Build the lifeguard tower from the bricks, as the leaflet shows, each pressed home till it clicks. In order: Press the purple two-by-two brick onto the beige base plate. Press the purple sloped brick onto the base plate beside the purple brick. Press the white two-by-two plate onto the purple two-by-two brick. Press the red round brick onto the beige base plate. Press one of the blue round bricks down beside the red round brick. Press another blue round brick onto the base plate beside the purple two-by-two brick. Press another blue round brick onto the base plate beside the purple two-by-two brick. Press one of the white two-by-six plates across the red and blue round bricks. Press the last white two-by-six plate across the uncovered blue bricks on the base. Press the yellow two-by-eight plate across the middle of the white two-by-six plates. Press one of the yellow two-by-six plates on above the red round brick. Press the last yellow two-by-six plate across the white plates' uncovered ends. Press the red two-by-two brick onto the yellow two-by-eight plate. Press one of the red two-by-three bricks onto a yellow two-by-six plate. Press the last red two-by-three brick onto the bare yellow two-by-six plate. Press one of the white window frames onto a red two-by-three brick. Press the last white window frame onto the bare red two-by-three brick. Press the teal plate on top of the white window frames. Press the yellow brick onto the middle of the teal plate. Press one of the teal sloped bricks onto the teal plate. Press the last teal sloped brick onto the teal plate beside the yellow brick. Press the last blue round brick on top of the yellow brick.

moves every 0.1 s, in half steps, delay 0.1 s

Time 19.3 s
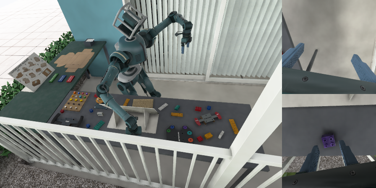C546 R449773397500600500600500498046e402689447 L570702568500600500555500584110e555655642

R500502502e508482496 Le498500500
Re508480494
Re510484496 Le500500500
Re510482496 Le500500500
Re512482498
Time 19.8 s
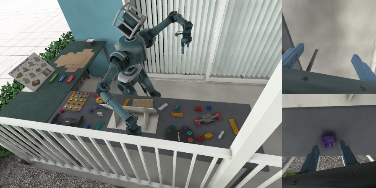C546 R450773397500600500600500497046e405683446 L570702568500600500555500584110e555654643

hold
hold
hold
R498510500
R496520500
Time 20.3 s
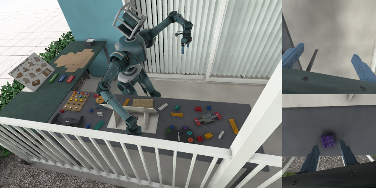C546 R450773397500600500600500498046e405682446 L570702568500600500555500584110e555654642

R498534500
R498542500500502500489e512524496 Le500500500
R498536500e508524498
R498524500500500500500e504516500
hold
